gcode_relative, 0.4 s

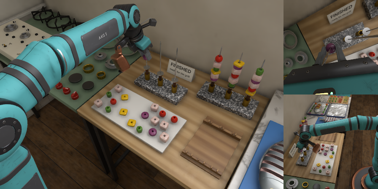R 764 61 162, 35 -11 -93, -29 -96 0, 30. Camera 120 -371 737, 55 41 -73, 54 -84 -6

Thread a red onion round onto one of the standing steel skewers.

G91 G1 X-0.5 Y-0.7 Z-32.5 A0.0 B0.0 C0.0 S46.1
